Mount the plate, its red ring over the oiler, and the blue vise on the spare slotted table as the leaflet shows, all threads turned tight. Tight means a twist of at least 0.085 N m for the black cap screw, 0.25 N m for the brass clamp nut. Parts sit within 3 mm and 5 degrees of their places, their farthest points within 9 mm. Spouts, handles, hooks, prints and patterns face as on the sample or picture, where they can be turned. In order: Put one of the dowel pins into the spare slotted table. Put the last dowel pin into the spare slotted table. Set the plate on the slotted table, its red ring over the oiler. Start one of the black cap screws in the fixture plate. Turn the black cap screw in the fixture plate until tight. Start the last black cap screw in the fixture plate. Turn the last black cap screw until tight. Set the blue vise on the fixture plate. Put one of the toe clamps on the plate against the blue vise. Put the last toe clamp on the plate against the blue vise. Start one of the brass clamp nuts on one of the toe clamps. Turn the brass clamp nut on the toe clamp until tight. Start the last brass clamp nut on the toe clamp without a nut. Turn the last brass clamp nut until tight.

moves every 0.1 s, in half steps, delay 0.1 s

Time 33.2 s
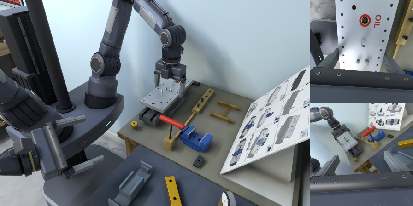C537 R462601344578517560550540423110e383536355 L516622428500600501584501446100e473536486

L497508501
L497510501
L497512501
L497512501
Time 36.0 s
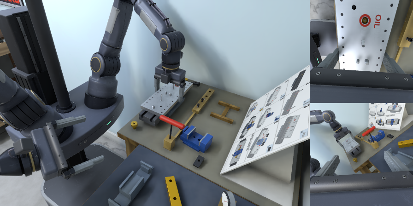C537 R462601344578517560550541423110e383536355 L516627428500600501584500446100e474536485

L497502501
L499500504
hold
L501502503
hold
L502500501
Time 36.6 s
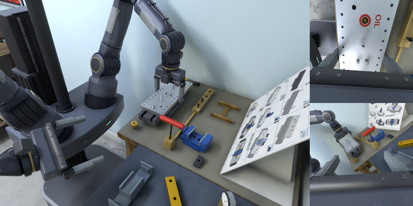C537 R461601344578517560550540423110e383536355 L516627428500600501584500446100e474536485

hold
L501500498
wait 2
L499500497
L497500497
L495498496
L494498498
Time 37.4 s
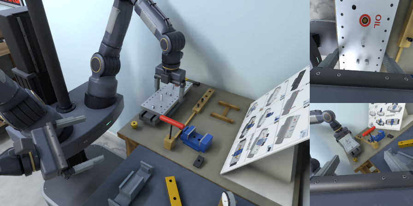C537 R462601344578517560550540423110e383536355 L516627428500600501584501446100e475536485

L494500500
L492500499
L491498501
hold
